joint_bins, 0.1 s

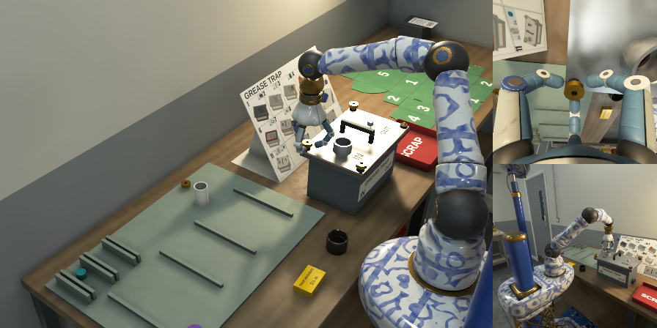R joints 60 45 66 92 -43 72 -143, 527 -147 177, 0 0 -100, -92 39 0, 37, tips 0 -27 132, 23 13 133, -23 13 132. Torso joints 577. Base. Camera -135 978 1057, 50 -64 -59, -79 -61 -1

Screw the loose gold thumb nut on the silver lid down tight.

128 128 127 128 128 128 130 40 128 129 128 127 127 128 130 127 128 128 128 128 128
